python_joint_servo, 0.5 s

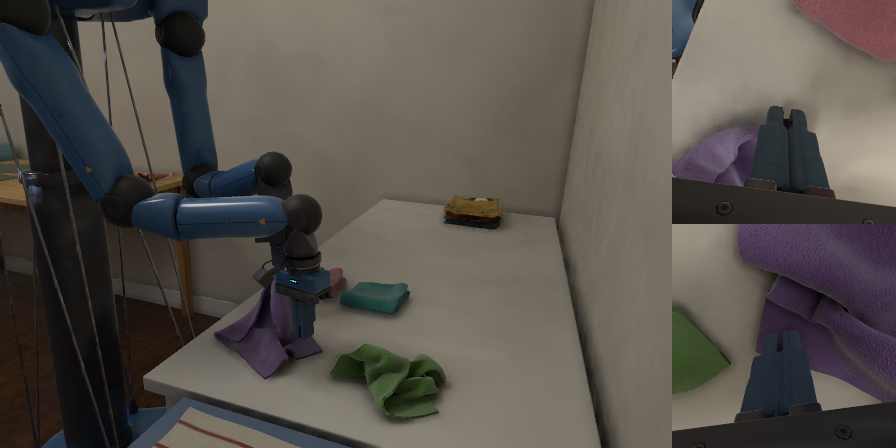R joints -15 22 73 0 -93 -61, 563 -90 845, 4 0 -100, -97 25 -3, 3. L joints -26 6 104 -2 -107 -43, 443 47 895, 7 0 -100, 92 37 7, 5. Torso joints 736. Base. Camera 898 -823 1287, -34 90 -28, 93 36 2
right.servo_j([-0.259, 0.386, 1.272, -0.008, -1.622, -1.063])
right.gripper.move(0.003)
left.servo_j([-0.454, 0.106, 1.818, -0.033, -1.861, -0.744])
left.gripper.move(0.005)
torso.move(0.736)
base.move(0.000, 0.000, 0.000)

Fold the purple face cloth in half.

right.servo_j([-0.258, 0.368, 1.351, -0.014, -1.666, -1.026])
right.gripper.move(0.000)
left.servo_j([-0.448, 0.104, 1.843, -0.039, -1.864, -0.783])
left.gripper.move(0.000)
